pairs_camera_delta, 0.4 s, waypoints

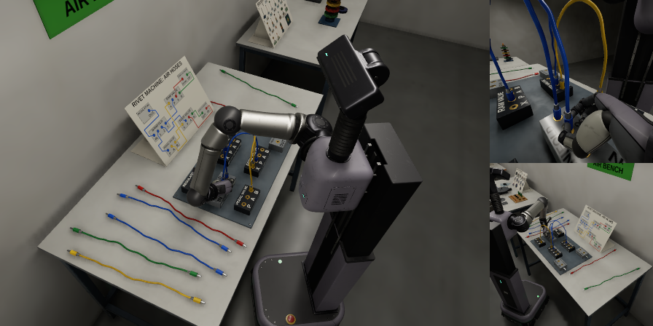R -86 70 1335, -9 -16 98, 99 -5 9, 2, tips 15 28 91, 16 49 93, 6 37 53, -8 36 47. Base. Camera 1118, 4 -65 -76

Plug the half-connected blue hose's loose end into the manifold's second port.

position x=-1 y=+6 z=+7 rotation rx=-0.8 ry=+8.9 rz=+10.7 grip=-2 thumb thumb_x=+5 thumb_y=+26 thumb_z=-21 index index_x=+6 index_y=-26 index_z=-24 middle middle_x=+0 middle_y=+0 middle_z=+0 ring ring_x=+0 ring_y=+0 ring_z=+0 | base forward=+0 left=+0 turn_left=+0.0
